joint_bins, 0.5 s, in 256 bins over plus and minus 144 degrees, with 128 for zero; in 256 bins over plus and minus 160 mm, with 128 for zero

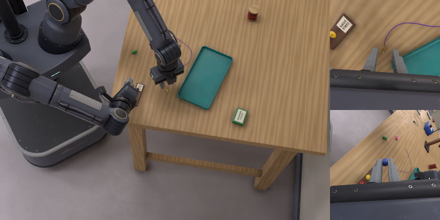R joints -34 78 1 46 40 87 11, 400 261 902, -68 53 -50, 2 70 71, 11. L joints 25 26 4 97 -26 52 -10, 443 394 846, 0 0 -100, 7 100 0, 30. Torso joints 449. Camera 1112 -21 2438, -33 21 -92, 50 87 1

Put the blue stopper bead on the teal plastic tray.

124 128 121 129 134 124 176 0 132 116 128 131 132 135 119 103 128
